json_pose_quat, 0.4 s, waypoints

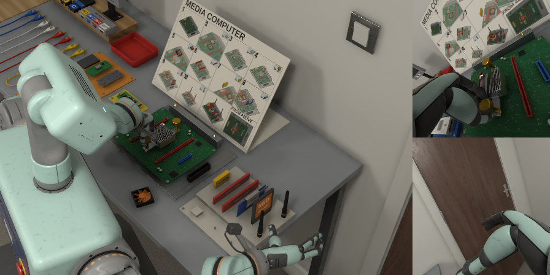R 440 -177 257, 72 60 -34, 67 -74 11, 81, tips 13 -10 103, 18 89 104, 3 90 105. L 351 387 65, 0 1 -100, -71 -70 0, 16, tips 12 -24 104, 18 -53 106, 4 -53 105. Base. Camera -85 -733 1306, 34 61 -72, 88 -48 1
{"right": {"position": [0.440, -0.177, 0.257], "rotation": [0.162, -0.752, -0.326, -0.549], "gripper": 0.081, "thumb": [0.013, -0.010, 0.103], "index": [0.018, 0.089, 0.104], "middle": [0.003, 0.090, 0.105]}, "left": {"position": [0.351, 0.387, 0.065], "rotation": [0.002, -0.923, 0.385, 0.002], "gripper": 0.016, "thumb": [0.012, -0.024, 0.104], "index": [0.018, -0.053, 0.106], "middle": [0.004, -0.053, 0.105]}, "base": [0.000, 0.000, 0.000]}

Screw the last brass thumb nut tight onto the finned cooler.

{"right": {"position": [0.439, -0.176, 0.257]}, "left": {"position": [0.349, 0.386, 0.064], "rotation": [-0.004, -0.666, 0.746, 0.003], "gripper": 0.001, "thumb": [0.014, -0.036, 0.101], "index": [0.017, -0.042, 0.103], "middle": [0.004, -0.049, 0.104]}}
